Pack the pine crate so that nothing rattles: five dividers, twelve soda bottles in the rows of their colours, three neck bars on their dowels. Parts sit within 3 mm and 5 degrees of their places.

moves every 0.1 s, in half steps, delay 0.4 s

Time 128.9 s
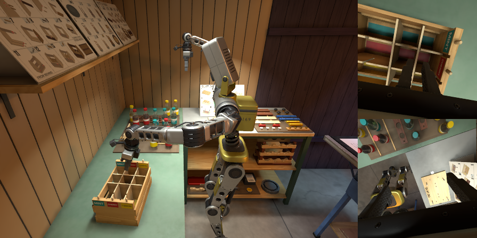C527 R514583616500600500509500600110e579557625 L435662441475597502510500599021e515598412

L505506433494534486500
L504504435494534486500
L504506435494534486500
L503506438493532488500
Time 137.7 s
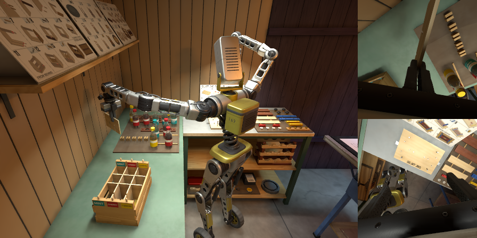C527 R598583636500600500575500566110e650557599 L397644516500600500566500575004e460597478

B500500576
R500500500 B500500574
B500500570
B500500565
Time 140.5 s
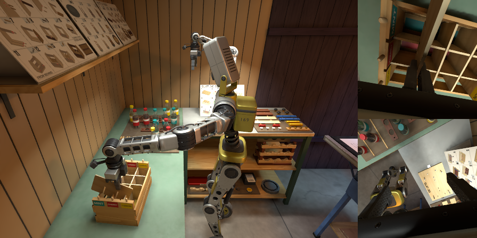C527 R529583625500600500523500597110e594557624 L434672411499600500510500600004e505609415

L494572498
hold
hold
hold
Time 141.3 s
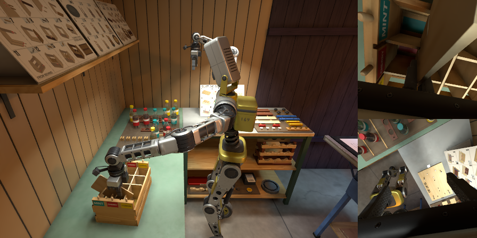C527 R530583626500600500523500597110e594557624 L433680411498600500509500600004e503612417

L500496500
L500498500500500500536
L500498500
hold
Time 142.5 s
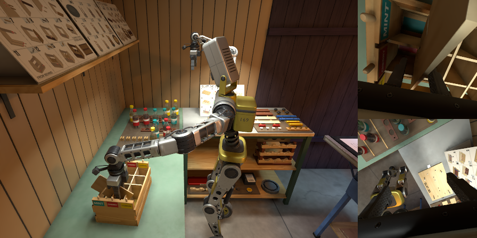C527 R528583625500600500523500597110e594557624 L433677411496600500509500600041e507608414

L480468503502502528500
L480470503503500526500
L485476502502500521500
L489482501502500515500
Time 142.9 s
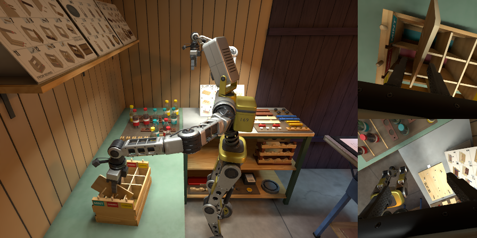C527 R528583625500600500523500597110e594557624 L429669411479598502509500600041e514607409

L494492500502500507500
hold
L500500500
hold
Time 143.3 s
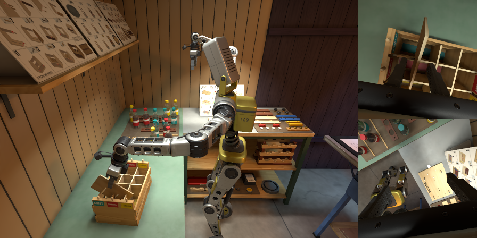C527 R528583625500600500523500597110e594557624 L426663412462592504510500600041e519608405

L502502499499500502484
L509512498500500506500
L515520498501500513500
L518526497501500517500
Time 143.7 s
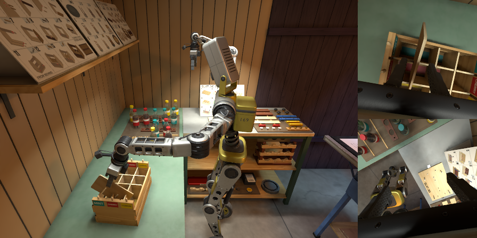C527 R528583625500600500523500597110e594557624 L425662412460591504510500600041e519608405

L518528497501500517500
L509528498502500513500
L498526501502500507500
L495516503
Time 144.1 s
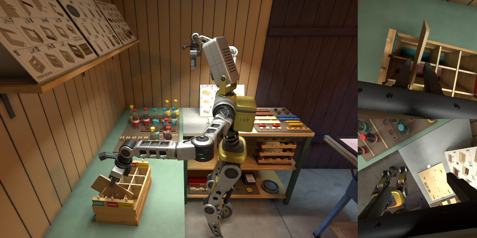C527 R528583625500600500523500597110e594557624 L428665412452588505510500600025e526611401

L498504501
hold
L501500498500500500476
L500500500
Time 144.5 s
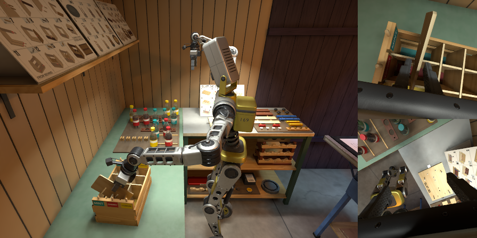C527 R528583625500600500523500597110e594557624 L428671412447584505510500600025e529613400

hold
hold
hold
hold
L502482499501500498500
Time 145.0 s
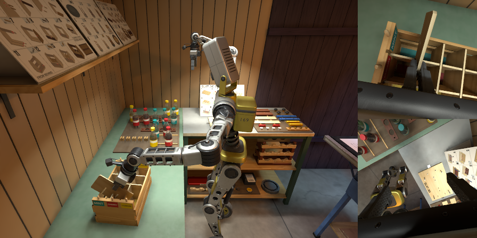C527 R528583625500600500523500597110e594557624 L428671412447584505510500600004e529613400

L506466500500500494500
L506468500498500485500
L504480499496500476500
L504486499498500472500
L506488500498500472500
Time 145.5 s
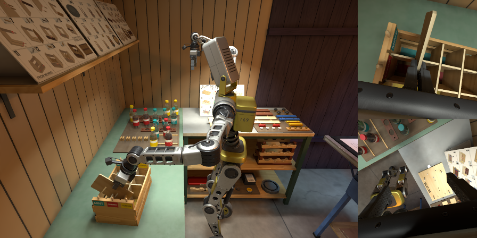C527 R528583625500600500523500597110e594557624 L429667411449586506510499600004e529612400

L506488500496500472500
L506488500496500472500
L506488500496500472500
L506488500496500470500
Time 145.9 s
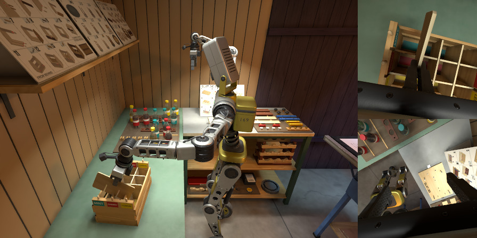C527 R528583625500600500523500597110e594557624 L430663411467594504510499600004e521609404

L506488500498500470500e450478544
L504488499498502472500
L504488499496500478500
L504494501496500484500
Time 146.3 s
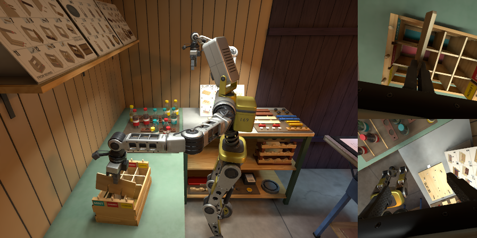C527 R528583625500600500523500597110e594557624 L432661411489599501510500600004e510605411

L502498501498500491500
hold
hold
hold
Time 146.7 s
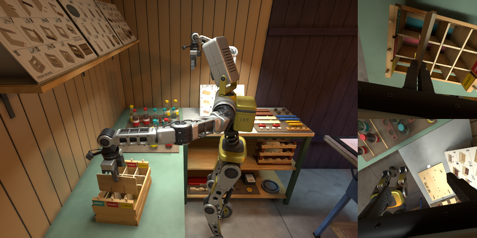C527 R528583625500600500523500597110e594557624 L433658411506600499510500599004e501603420

L501510498
L502522499
L502532499
L500534500
L499540502
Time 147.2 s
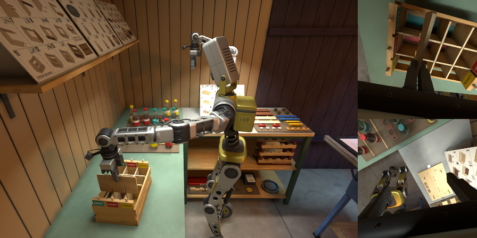C527 R528583625500600500523500597110e594557624 L433659411507600499510500599004e501603421

L499546502
L500548500
L498548499
L498552499
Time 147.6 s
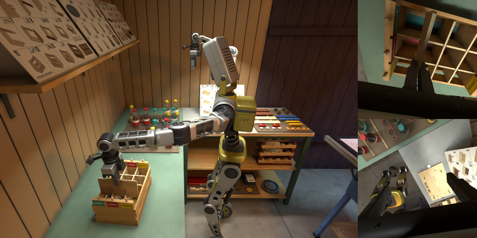C527 R528583625500600500523500597110e594557624 L433667411507600499510500600004e501606420

L500556500
L500548500
L500534500
L500516500
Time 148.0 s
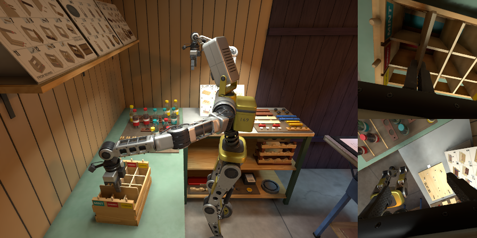C527 R528583625500600500523500597110e594557624 L433678411507600499510500599004e500611421

hold
hold
L500508500502500501514
hold
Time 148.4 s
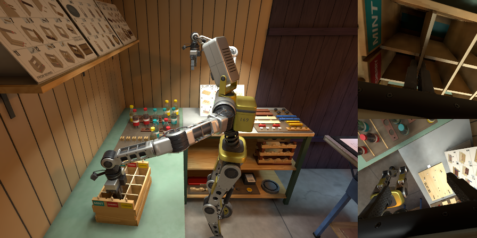C527 R528583625500600500523500597110e594557624 L433685411507600499510500600004e499614422

hold
hold
L500492500
L500472500
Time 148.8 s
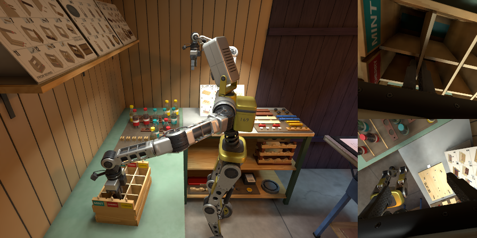C527 R528583625500600500523500597110e594557624 L433686411507600499510500600018e499615422

L500446500
L501424498
L501410498
L499406502
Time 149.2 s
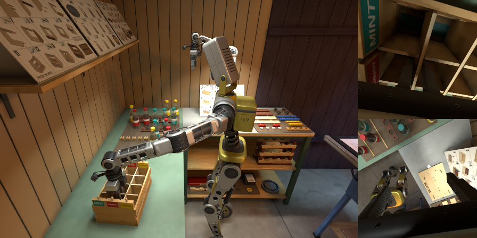C527 R528583625500600500523500597110e594557624 L433685411507600500510500600018e499614421

L502410509500502500540
L505434541501506502540
L512460574503508505540e522474481
L513482593504510507515e522482481
